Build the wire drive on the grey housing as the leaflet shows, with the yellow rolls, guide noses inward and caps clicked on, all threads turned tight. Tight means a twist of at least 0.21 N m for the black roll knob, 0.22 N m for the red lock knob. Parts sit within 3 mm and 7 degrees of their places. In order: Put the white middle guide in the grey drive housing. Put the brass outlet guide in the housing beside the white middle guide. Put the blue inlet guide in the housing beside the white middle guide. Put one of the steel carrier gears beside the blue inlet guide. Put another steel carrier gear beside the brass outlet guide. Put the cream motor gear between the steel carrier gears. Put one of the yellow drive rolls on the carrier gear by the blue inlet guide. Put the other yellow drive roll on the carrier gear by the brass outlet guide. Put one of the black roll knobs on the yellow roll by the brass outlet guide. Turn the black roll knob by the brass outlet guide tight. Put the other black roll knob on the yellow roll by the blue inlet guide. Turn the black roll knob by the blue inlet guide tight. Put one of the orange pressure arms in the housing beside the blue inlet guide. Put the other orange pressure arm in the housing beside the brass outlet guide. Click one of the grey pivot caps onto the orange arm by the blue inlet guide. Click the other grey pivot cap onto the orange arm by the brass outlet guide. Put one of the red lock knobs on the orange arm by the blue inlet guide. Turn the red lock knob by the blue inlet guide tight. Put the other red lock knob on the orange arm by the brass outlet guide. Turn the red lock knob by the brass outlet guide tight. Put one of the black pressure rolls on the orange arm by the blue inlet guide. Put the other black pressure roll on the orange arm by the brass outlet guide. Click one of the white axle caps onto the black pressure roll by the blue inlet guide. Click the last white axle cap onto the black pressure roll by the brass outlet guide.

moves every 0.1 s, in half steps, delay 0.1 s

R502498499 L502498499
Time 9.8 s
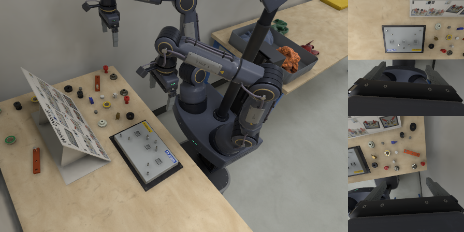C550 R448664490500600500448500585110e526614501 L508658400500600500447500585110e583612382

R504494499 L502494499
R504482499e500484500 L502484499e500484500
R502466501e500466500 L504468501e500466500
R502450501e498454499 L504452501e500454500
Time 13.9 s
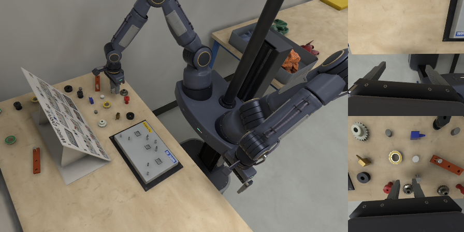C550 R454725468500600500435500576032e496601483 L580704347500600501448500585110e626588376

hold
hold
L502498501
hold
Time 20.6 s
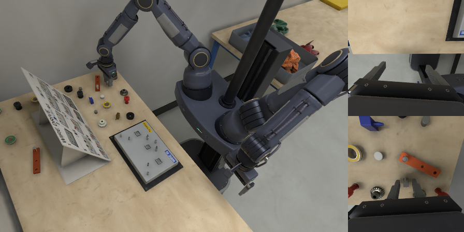C550 R442734489500600500433500575032e487611492 L581705346500600500447500585110e625588375

hold
hold
hold
hold
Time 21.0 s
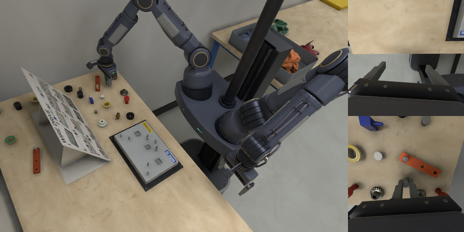C550 R442734489500600500433500575013e487611492 L581705346500600500447500585110e625588375

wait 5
R502482499
R505462497
R513440483500494500500
R524434463500484500500
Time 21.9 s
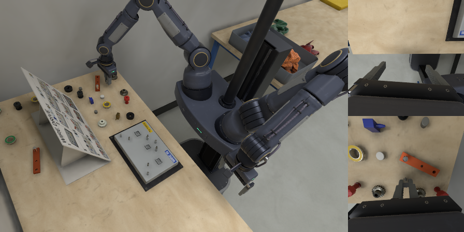C550 R442731489500600500433500575013e489609492 L581705346500600500447500585110e625588375

R543446431500470500500
R560466406500458500500
R570482390500452500500
R571486386500450500500
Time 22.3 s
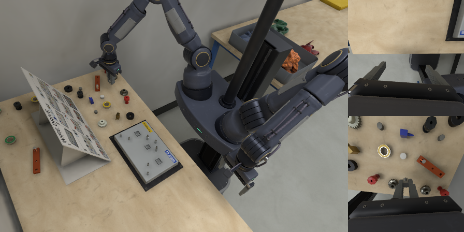C550 R450720476500600500420500560013e498601489 L581705346500600500447500585110e625588375

R574486383500450500500
R574484383498450499500
R572486389498450499500
R572486389500450500500
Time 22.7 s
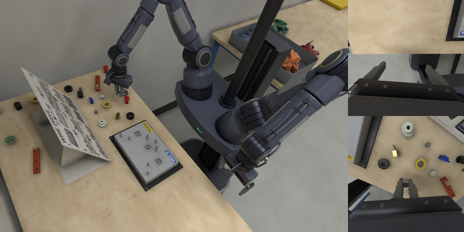C550 R464717452500600500404500529013e502597481 L581705346500600500447500585110e625588375

R573486387500450500500
R573486385499450498500
R571486386499450498500
R572486384498450499500
